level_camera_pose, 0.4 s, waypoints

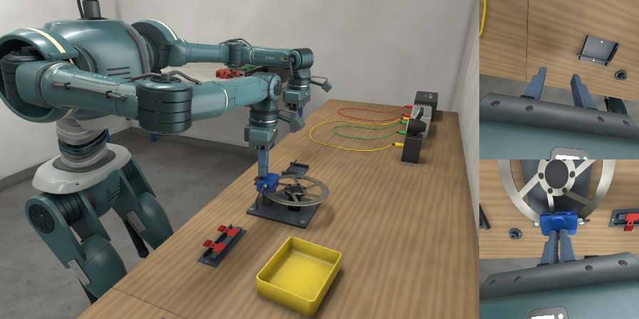R 57 381 824, 0 100 -1, -27 -1 -96, 6. L 179 361 1113, -1 100 0, -46 0 -89, 44. Base. Camera 476, 0 39 92, 100 0 0
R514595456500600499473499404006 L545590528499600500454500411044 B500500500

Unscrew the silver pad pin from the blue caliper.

R514595456500600499556499417000
